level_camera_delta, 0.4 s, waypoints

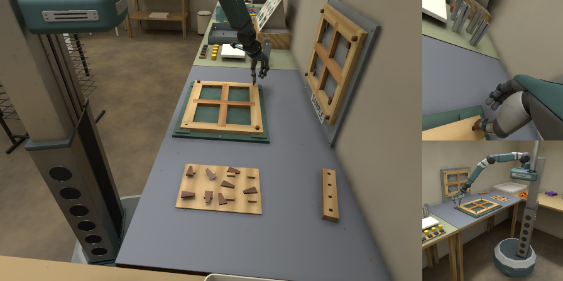R 225 498 1129, 0 100 0, 81 0 59, 28, tips 15 25 124, 24 68 125, 7 68 126. Base. Camera 1366, 1 62 79, 100 -1 0

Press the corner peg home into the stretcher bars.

R499505500500500500499t500499500i500501500m500500500 B500500500
